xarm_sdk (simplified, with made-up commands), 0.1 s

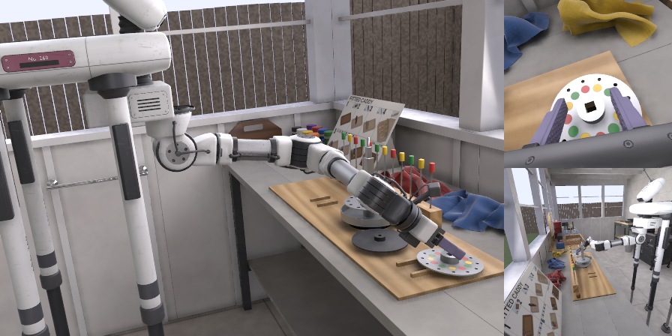R 776 -416 892, 75 -12 -65, -15 -99 1, 60. Base. Camera 111 -1238 1376, 25 93 -26, 96 -28 -8
arm.set_servo_cartesian([776.1, -415.9, 891.9, 179.2, -49.7, -8.2])
arm.set_gripper_position(464)
base.move(0.0, 0.0, 0.0)

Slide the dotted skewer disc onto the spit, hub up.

arm.set_servo_cartesian([776.1, -415.9, 875.9, 179.1, -49.8, -8.1])
base.move(-0.1, -0.2, 0.0)
